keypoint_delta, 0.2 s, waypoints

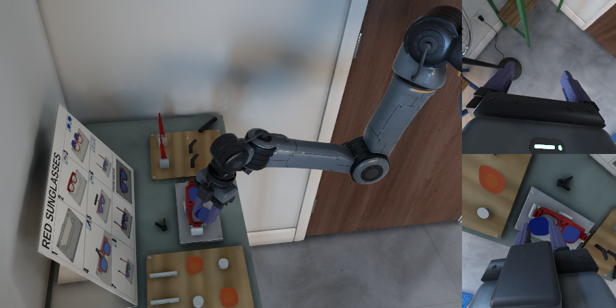R -30 924 701, -26 96 -7, -71 -14 68, 39. L 408 865 289, -35 85 39, 78 3 63, 94. Base. Camera 1811, 3 71 70, 100 -4 0

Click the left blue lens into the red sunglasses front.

R475496504543504539522508483 L500500500 B500500500
